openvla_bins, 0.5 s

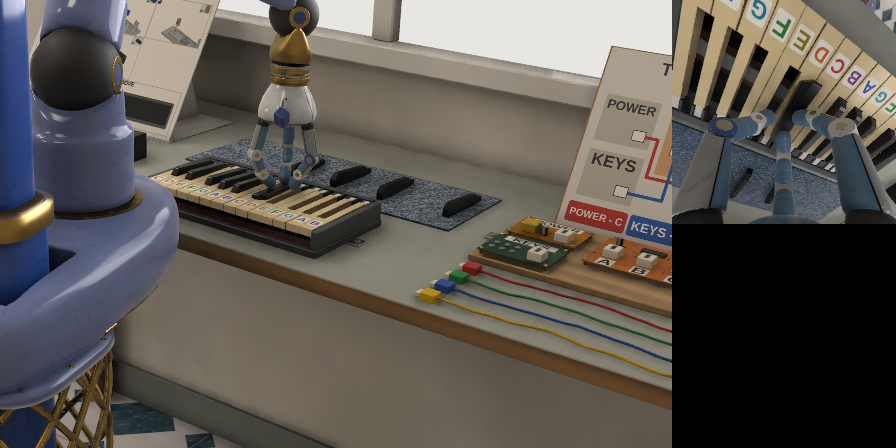R -82 -71 1726, -8 95 31, -83 -23 50, 22, tips 0 -21 147, 17 10 146, -15 8 145. Base. Camera 611, 5 -93 -35

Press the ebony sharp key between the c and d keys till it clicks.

127 132 128 126 128 128 57 128 128 128 128 128 128 125 131 129 128 128 128
